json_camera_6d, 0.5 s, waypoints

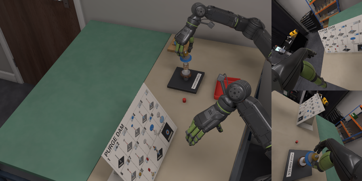R 251 -190 1941, 10 71 70, -79 48 -37, 33, tips 15 22 124, 24 70 125, 6 70 125, -10 41 64, -22 39 58. L 244 152 1368, 11 70 70, 97 -22 8, 96, tips 15 12 123, 21 -106 124, 4 -106 125, -13 -107 122, -28 -104 102. Base. Camera 1459, -10 -70 -70
{"right": {"position": [0.251, -0.190, 1.941], "rotation": [0.604, 0.516, -0.607, -0.790, 0.485, -0.375], "gripper": 0.033, "thumb": [0.015, 0.022, 0.124], "index": [0.024, 0.070, 0.125], "middle": [0.006, 0.070, 0.125], "ring": [-0.010, 0.041, 0.064], "little": [-0.022, 0.039, 0.058]}, "left": {"position": [0.244, 0.152, 1.368], "rotation": [-0.214, -0.673, 0.708, 0.971, -0.225, 0.079], "gripper": 0.096, "thumb": [0.015, 0.012, 0.123], "index": [0.021, -0.106, 0.124], "middle": [0.004, -0.106, 0.125], "ring": [-0.013, -0.107, 0.122], "little": [-0.028, -0.104, 0.102]}, "base": [0.000, 0.000, 0.000]}

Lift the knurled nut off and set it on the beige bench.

{"right": {"position": [0.251, -0.190, 1.941], "rotation": [0.604, 0.516, -0.608, -0.790, 0.487, -0.371], "gripper": 0.022, "thumb": [0.015, 0.029, 0.124], "index": [0.024, 0.063, 0.125], "middle": [0.006, 0.066, 0.125], "ring": [-0.010, 0.040, 0.066], "little": [-0.021, 0.039, 0.059]}, "left": {"position": [0.244, 0.153, 1.368], "rotation": [-0.213, -0.674, 0.707, 0.971, -0.224, 0.080], "gripper": 0.096, "thumb": [0.015, 0.012, 0.123], "index": [0.021, -0.106, 0.124], "middle": [0.004, -0.106, 0.125], "ring": [-0.013, -0.107, 0.122], "little": [-0.028, -0.104, 0.102]}, "base": [0.000, 0.000, -0.001]}
